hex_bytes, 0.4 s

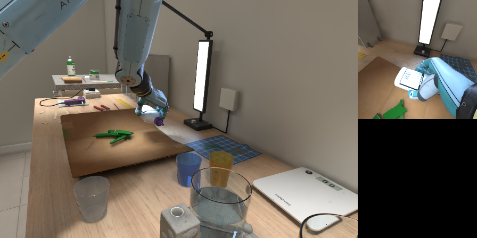R -98 228 757, -27 86 44, 85 0 53, 58, tips 15 10 124, 21 83 125, 4 84 125, -13 83 122, -27 83 110. Camera 1133, 2 31 95, 100 -6 0

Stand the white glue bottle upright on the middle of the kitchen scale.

73B91B43181C5078818CC800800800800800800800800800800800800800800800
